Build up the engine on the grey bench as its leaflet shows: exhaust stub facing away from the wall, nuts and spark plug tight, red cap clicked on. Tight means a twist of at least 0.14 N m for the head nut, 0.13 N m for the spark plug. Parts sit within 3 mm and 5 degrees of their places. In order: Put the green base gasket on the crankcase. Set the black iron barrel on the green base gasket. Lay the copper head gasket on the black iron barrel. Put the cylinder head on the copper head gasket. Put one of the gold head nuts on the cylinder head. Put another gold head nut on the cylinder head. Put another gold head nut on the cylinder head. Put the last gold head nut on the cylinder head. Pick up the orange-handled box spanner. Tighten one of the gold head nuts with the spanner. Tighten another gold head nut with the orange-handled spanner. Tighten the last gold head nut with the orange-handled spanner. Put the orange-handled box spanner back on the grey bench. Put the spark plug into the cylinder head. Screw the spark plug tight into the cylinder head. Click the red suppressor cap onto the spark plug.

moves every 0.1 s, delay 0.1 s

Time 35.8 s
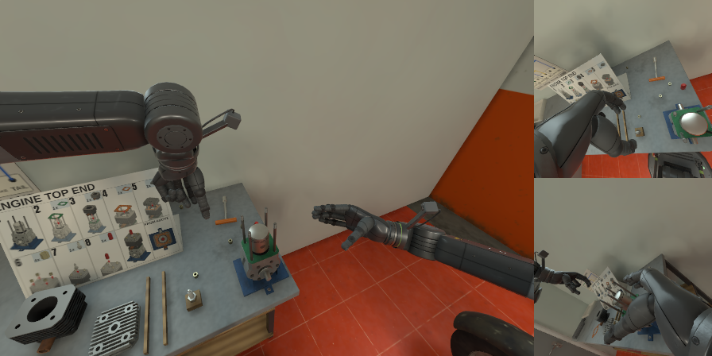C537 R542593328406500467467502594096t515488623i521606624m504606625r487607622l472604602e632565260 L456578326520596479569471433064t515492624i523413625m506413625r490459566l478460559e393522280

R538457479500507493500 L439504484492486491500e455515461
R539459479500507493500 L439505484493486491500
R540461478500507493500e488425464 L440506484494486491500
R542463477500507493500 L441508484494486491500
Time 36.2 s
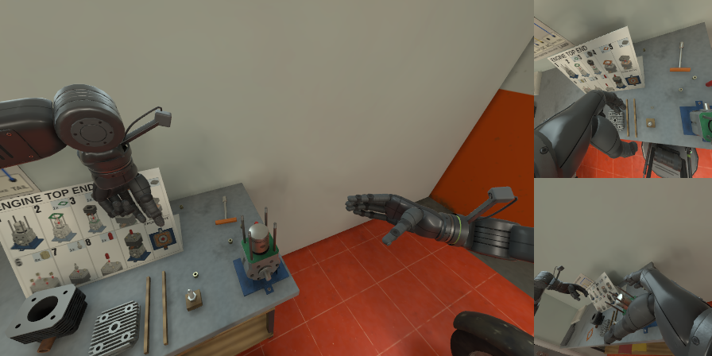C537 R555579321403508476476504597096t515488623i521606624m504606625r487607622l472604602e633538252 L436579320535591476575457449066t515493624i523413625m506412626r490459566l478460559e380527268

R544465477500507493500 L441509484494486491500
R540471479500505495500 L441511484495487490500
R533478483500503496500 L441512484495487490500
R519488490 L441515484496487490500
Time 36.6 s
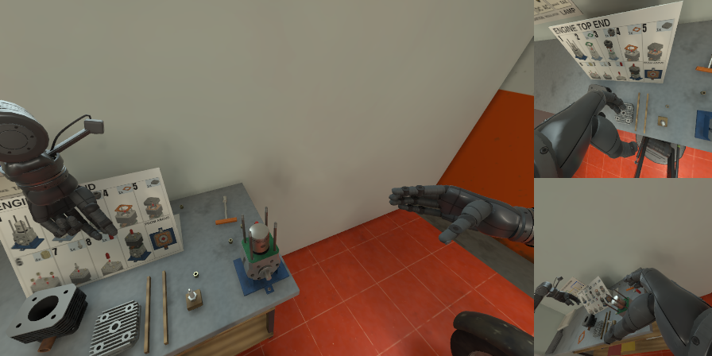C537 R572567314403517485485506599096t515488623i521606624m504606625r487607622l472604602e625515237 L414583314551583477576444466066t515494624i523413625m506412626r490459566l478460559e368536252

R508495497 L442516485496487490500e488519462
L443518485497487490500e491517464
L444519485497487490500
L446522485498487490500
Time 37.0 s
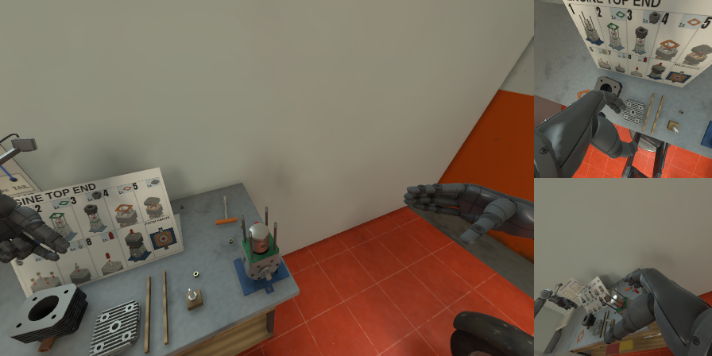C537 R575565312403518485486506599096t515488623i521606624m504606625r487607622l472604602e623511234 L392589308566573484571432482066t515494624i523413625m506412626r490459566l478460559e363545236

L445525484498487490500
L447526485499487490500
L448529485499487490500
L451532486500487490500
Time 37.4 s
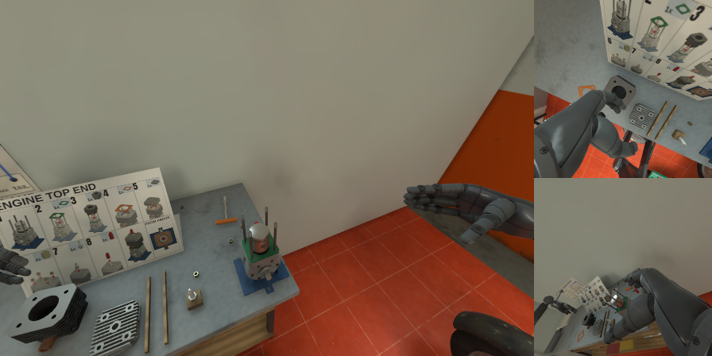C537 R575565312403518485486506599096t515488623i521606624m504606625r487607622l472604602e623512234 L371599302578562495562422496066t515494624i523413625m506412626r490459566l478460559e362551226

L453535487500488490500
L455540487501488491500
L459543489501488491500
L464546490501489492500
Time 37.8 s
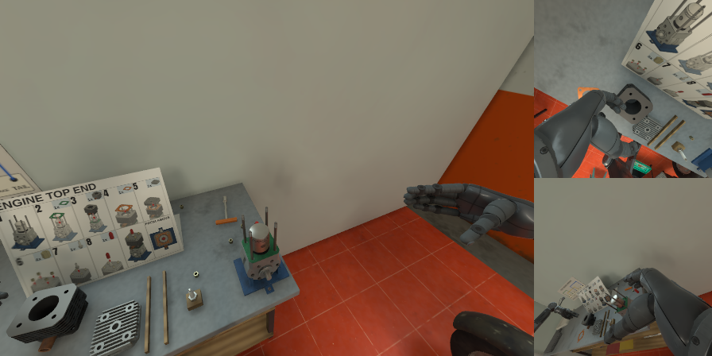C537 R575565312403518485486506599096t515488623i521606624m504606625r487607622l472604602e623512234 L351615297586549511549413506066t515494624i523413625m506412626r490459566l478460559e362554226

L468548491501490493500e502509525
L476544493502491494500e503511527
L482537495501493496500e504517526
L491523498501496498500
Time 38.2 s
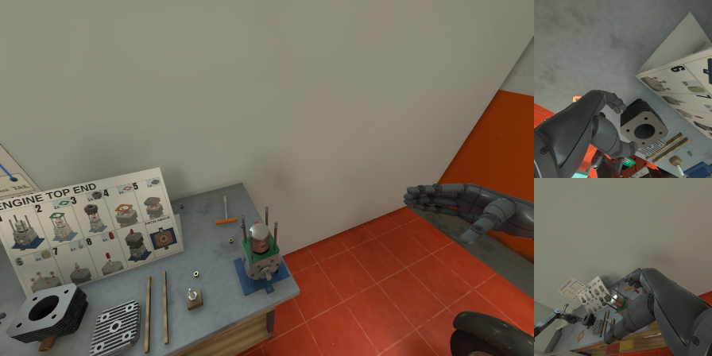C537 R575565312403518485486506599096t515488623i521606624m504606625r487607622l472604602e624512234 L342630294589541521540409509066t515494624i523413625m506412626r490459566l478460559e362557234

L497509500
hold
hold
hold
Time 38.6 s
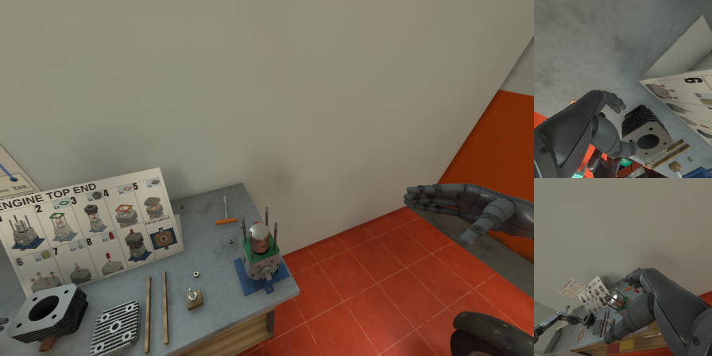C537 R575565312403518485486506599096t515488623i521606624m504606625r487607622l472604602e623512234 L340635294589540523539408509066t515494624i523413625m506412626r490459566l478460559e363561238

hold
hold
R501501503 L501499503
L502499503
R502501503
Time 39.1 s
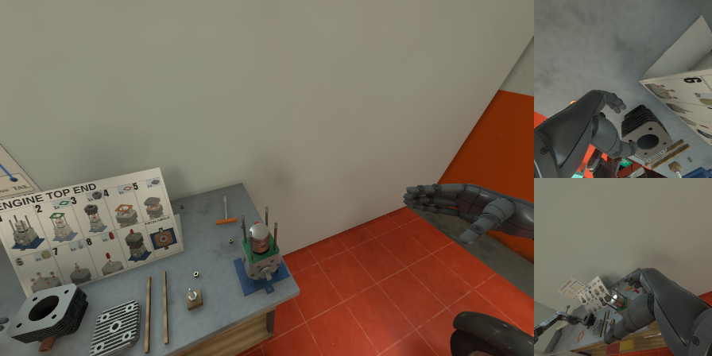C537 R575565312403518485486506599096t515488623i521606624m504606625r487607622l472604602e624512234 L340635294588540523539409509066t515494624i523413625m506412626r490459566l478460559e363561238

hold
hold
hold
L509507502499499500500
L518514504
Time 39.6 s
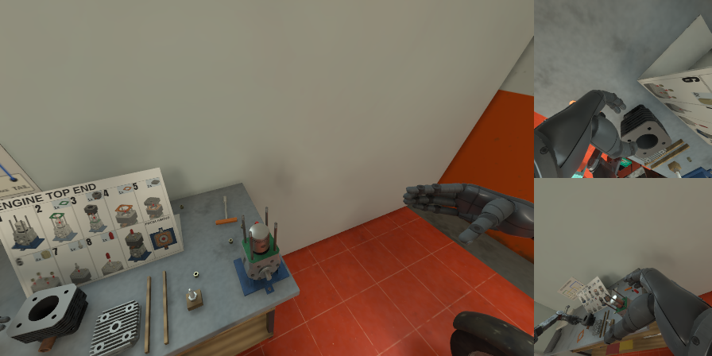C537 R575566313403518485486506599096t515488623i521606624m504606625r487607622l472604602e624512235 L340635294588540523539409509066t515494624i523413625m506412626r490459566l478460559e363561238

L526518505
L527516506499500500500
L525513506
L521509506
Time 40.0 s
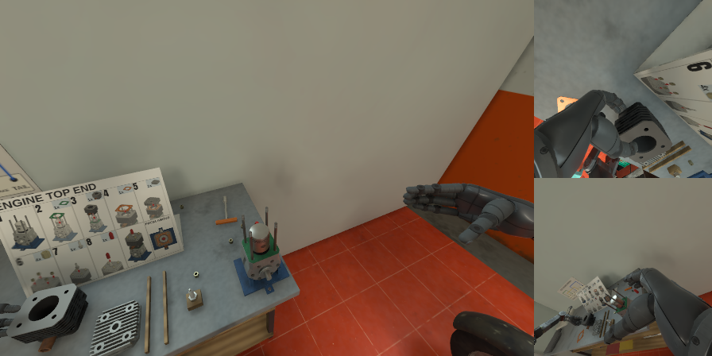C537 R575565313403518485486506599096t515488623i521606624m504606625r487607622l472604602e624512235 L349641296588541524539409511066t515494624i523413625m506412626r490459566l478460559e363561235

R500500501 L512505504
hold
hold
hold
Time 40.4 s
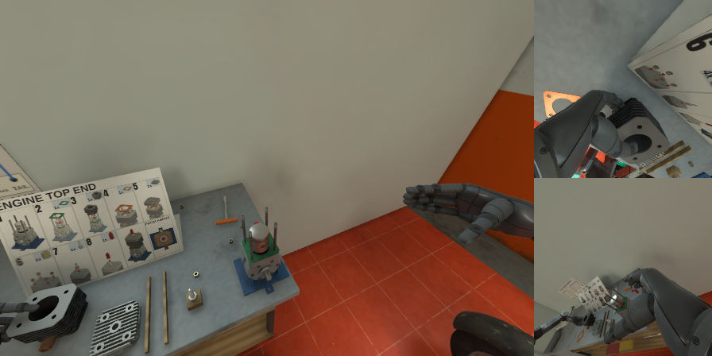C537 R575566312403518485486506599096t515488623i521606624m504606625r487607622l472604602e624512235 L354643297588541523539409511066t515494624i523413625m506412626r490459566l478460559e362561234

Lt500494500i500506500m500506500
Lt500488500i500511500m500511500
Lt500488500i500512500m500512500
Lt500489500i500512500m500512500
Lt500491500i500499500m500500499
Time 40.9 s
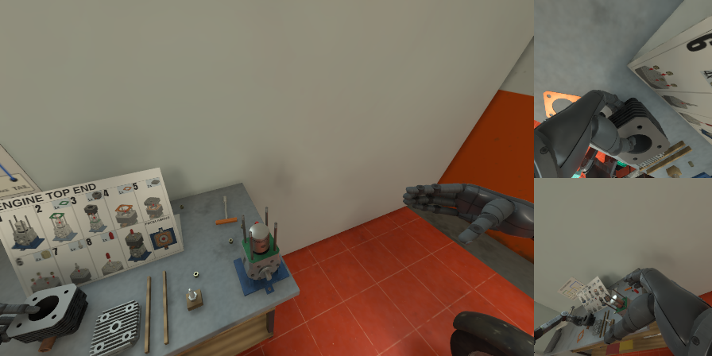C537 R575566312403518485486506599096t515488623i521606624m504606625r487607622l472604602e624512235 L354644297588541523539409511045t515482624i524423626m507423626r490459566l478460559e362561234

Lt500495499i500504499m500504498
Lt502478495i499512498m499512496r500500498l501500498
Lt504465488i498521495m499521493r500500497
Lt504462485i498523494m499523492l501500497
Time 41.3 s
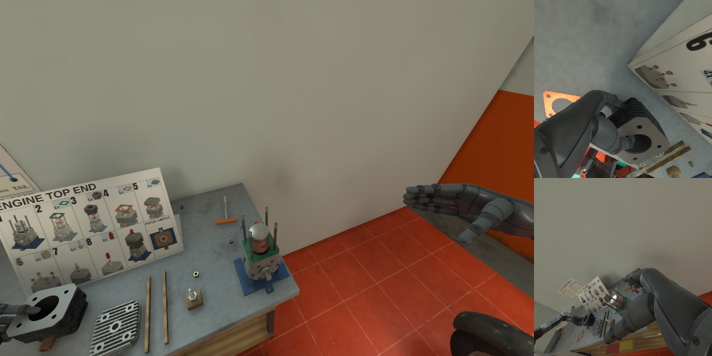C537 R575566312403518485486506599096t515488623i521606624m504606625r487607622l472604602e624512235 L354643297588541523539409511042t515479624i524423625m506423625r490459565l479460558e362561234

Lt504461485i498524494m499524492r500500497
Lr500500497l500500498
Ll500500498
Lr500500497l500500498
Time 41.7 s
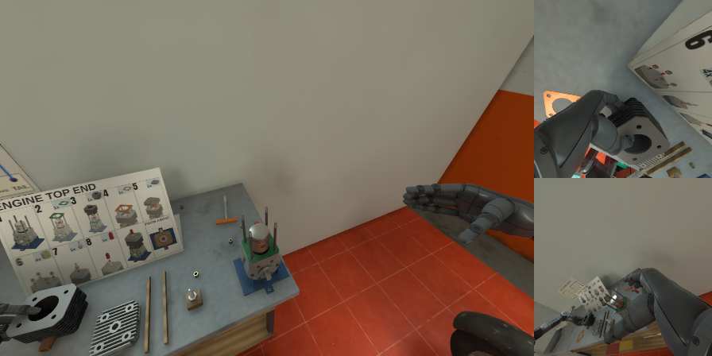C537 R575566312403518485486506599096t515488623i521606624m504606625r487607622l472604602e624512235 L354644297588542523540409511040t515478623i524424625m506423625r490460561l479460555e362561234

L499498500
L499496500r500499497l500499498
L499493500
L498490500
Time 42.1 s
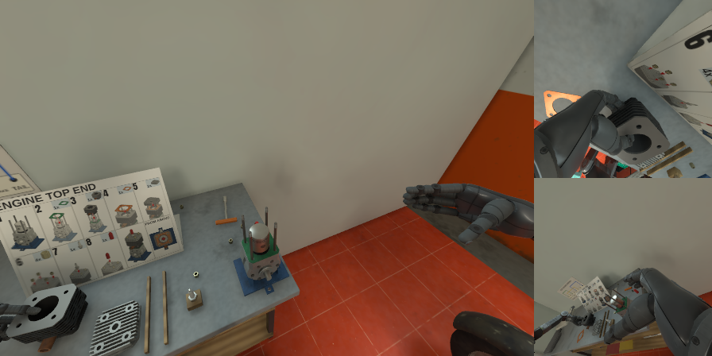C537 R575566312403518485486506599096t515488623i521606624m504606625r487607622l472604602e624512235 L354643297588542523540409512040t516478623i524423625m506423625r490459558l479460553e362561233

L499487501t503464486i497526493m500525491r499499498l500499498
L501480502
L503474501
L502467500t504464486i497526494m498526492r500499499
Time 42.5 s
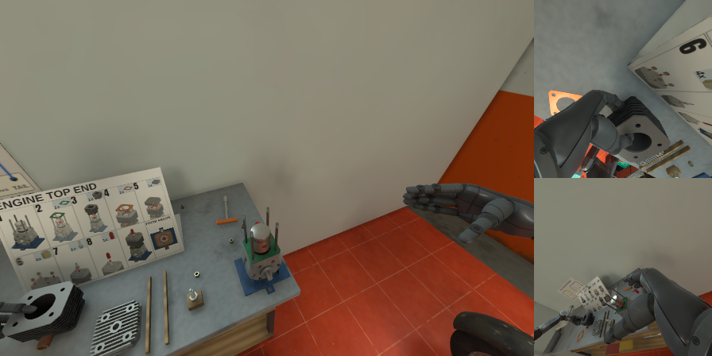C537 R576565312403518485486506599096t515488623i521606624m504606625r487607622l472604602e625512234 L355639297588542523541409512040t516476623i524422625m507421625r490458556l478458551e363559230

L501467499501500498500
L500476500
hold
hold
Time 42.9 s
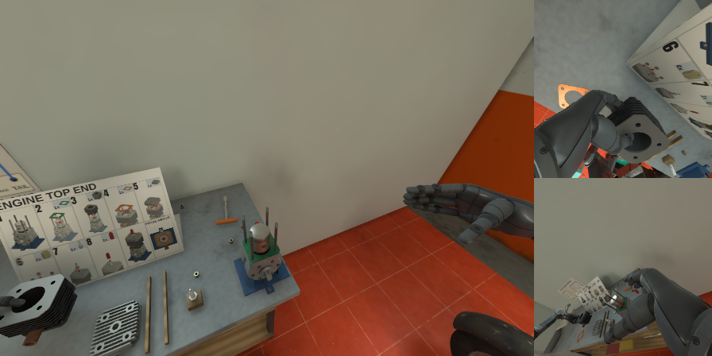C537 R576566312403518485486506599096t515488623i521606624m504606625r487607622l472604602e624512235 L354631297588542523540409512040t516476623i523421625m505421625r490457556l478458551e362557227

hold
hold
L507480501
L513464503
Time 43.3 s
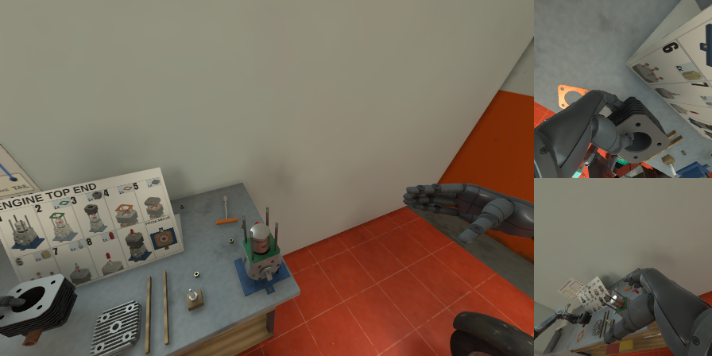C537 R576565312403518485486506599096t515488623i521606624m504606625r487607622l472604602e625512234 L354631297588542523540409512040t516475623i523421625m505421625r490457556l478458551e362557227

L520451505501499498500
L526449506
L531449508501499498500
L535451510
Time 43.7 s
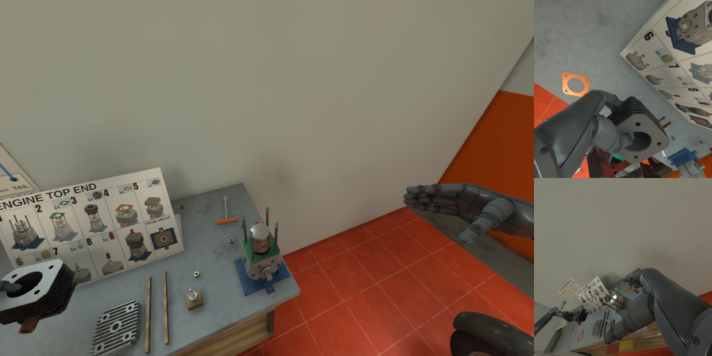C537 R576566312403518485486506599096t515488623i521606624m504606625r487607622l472604602e624512235 L362615299588542524540409512040t516475623i523420625m505421625r490457556l478458551e362556220

L538455511501499498500
L541459511
L543462512501499498500
L545464512
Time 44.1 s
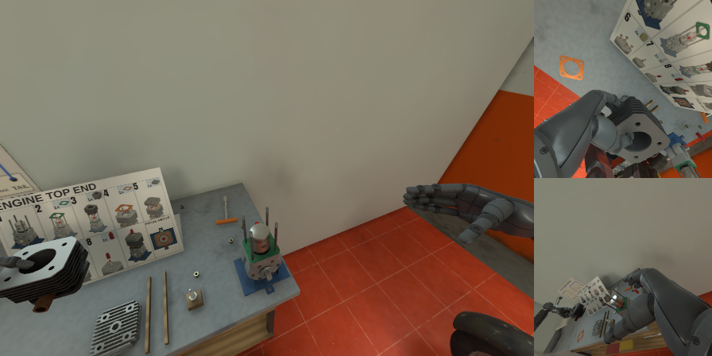C537 R576566312403518485486506599096t515488623i521606624m504606625r487607622l472604602e624512234 L379598304587542525540409513040t516475623i523420625m505421625r490457556l478458551e362554217

L548467513501499498500
L549470513
L551473514501499498500
Re500500499 L551475514e500491518
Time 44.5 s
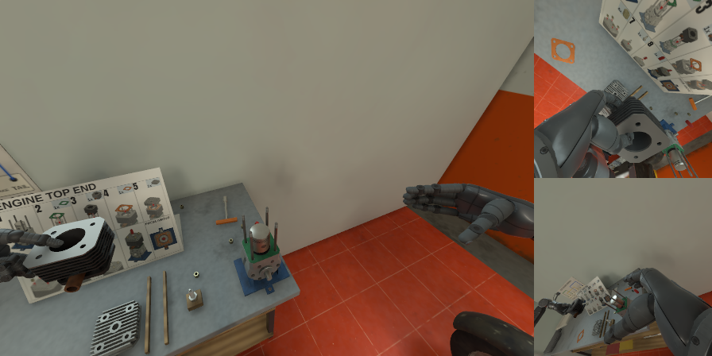C537 R575566312403518485486506599096t515488623i521606624m504606625r487607622l472604602e624512234 L395588308587542526540409513040t516475623i523420625m505421625r490457556l478458551e362553220

L551478514501499499500
L552479514
L553481514501498498500
L553483514
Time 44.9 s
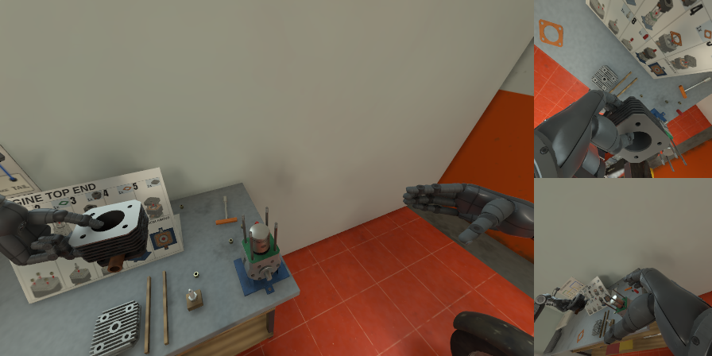C537 R575565312403518485486506599096t515488623i521606624m504606625r487607622l472604602e624512234 L415582314586543528541410514040t516475623i523420625m505421625r490457556l478458551e362550228

L553484514e506485532
L552486514501499499500e508483534
L552488514e511484537
L552490514501498498500e514484538
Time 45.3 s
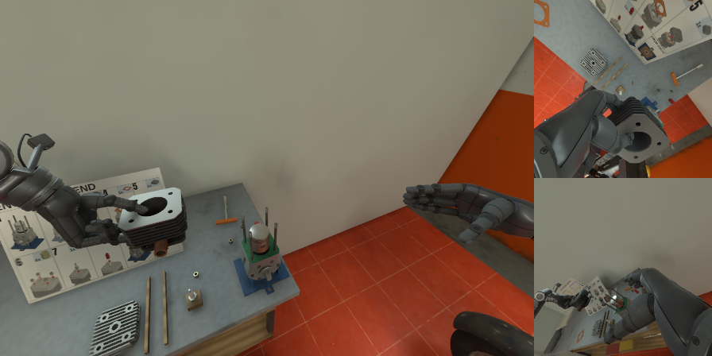C537 R575566312403518485486506599096t515488623i521606624m504606625r487607622l472604602e624512234 L439577320585543529541410515040t517475623i523420625m505421625r490457556l478458551e365542245

L553491513
R500499499500501500500 L553492514502498498500
L552493514
L552495514
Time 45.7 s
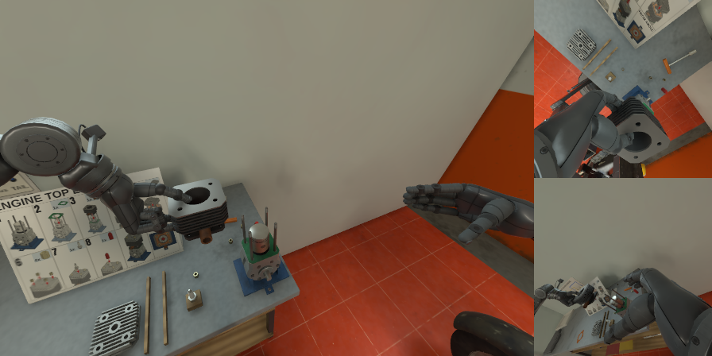C537 R575566312403518485486506599096t515488623i521606624m504606625r487607622l472604602e623512234 L457576325585543531540410515040t516475623i523420625m505421625r490457556l478458551e371537257

L552497514501499498500e531485540
L552499513501498498500e534480536
L546501511e538467527
L538501509e538459517
